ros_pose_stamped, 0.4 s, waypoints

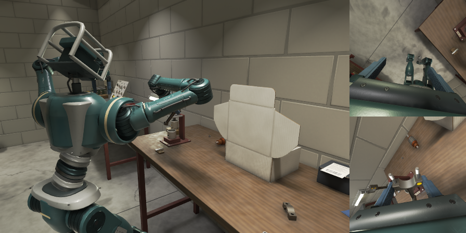R 475 -226 266, 67 -20 -71, -70 -49 -52, 70. L 390 243 343, 0 0 -100, 0 -100 0, 110. Base. Camera -564 -776 516, 85 46 -25, 47 -88 -2
right_pose: {position: {x: 0.4753, y: -0.2264, z: 0.2664}, orientation: {x: -0.783, y: 0.492, z: -0.365, w: 0.103}}
right_gripper: {position: 0.0696}
left_pose: {position: {x: 0.3895, y: 0.2432, z: 0.3427}, orientation: {x: -1.000, y: -0.001, z: 0.000, w: 0.000}}
left_gripper: {position: 0.1100}
base: {forward: 0.0000, left: 0.0000, turn_left: 0.000}

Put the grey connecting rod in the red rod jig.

right_pose: {position: {x: 0.5107, y: -0.1231, z: 0.2694}, orientation: {x: -0.833, y: 0.307, z: -0.457, w: -0.053}}
right_gripper: {position: 0.0560}
left_pose: {position: {x: 0.3892, y: 0.2435, z: 0.3426}, orientation: {x: -1.000, y: -0.001, z: 0.000, w: 0.000}}
base: {forward: -0.0002, left: -0.0001, turn_left: 0.000}
